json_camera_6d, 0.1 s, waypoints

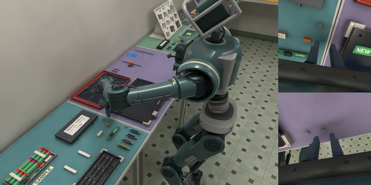R 269 -110 1614, 2 79 61, 47 -54 69, 26. L -163 117 1319, 1 80 60, 47 -53 70, 26. Base. Camera 937, -1 -80 -60
{"right": {"position": [0.269, -0.110, 1.614], "rotation": [-0.881, -0.278, 0.382, 0.473, -0.544, 0.693], "gripper": 0.026}, "left": {"position": [-0.163, 0.117, 1.319], "rotation": [-0.881, -0.273, 0.386, 0.472, -0.534, 0.702], "gripper": 0.026}, "base": [0.000, 0.000, 0.000]}

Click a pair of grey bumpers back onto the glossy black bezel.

{"right": {"position": [0.269, -0.110, 1.613], "rotation": [-0.878, -0.277, 0.391, 0.479, -0.540, 0.692], "gripper": 0.026}, "left": {"position": [-0.198, 0.119, 1.318], "rotation": [-0.883, -0.280, 0.376, 0.469, -0.532, 0.705], "gripper": 0.026}, "base": [0.000, 0.000, 0.000]}
